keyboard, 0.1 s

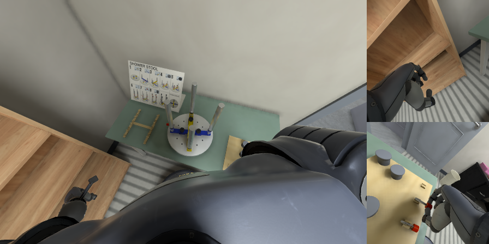R 394 775 52, -2 100 6, 92 4 -39, 1, tips 18 36 105, 18 59 108, 7 45 63, -10 41 57, -22 41 51. L -456 688 -27, 0 100 0, 94 0 -34, 14, tips 17 -27 106, 17 -67 108, 6 -44 74, -10 -40 66, -21 -39 60. Base. Head -20 62. Camera 821, 0 88 47, 100 0 0

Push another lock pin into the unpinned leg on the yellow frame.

R> a20 r9 w6 i1 q1 j2 x1 little -1 2 -2 L> x1
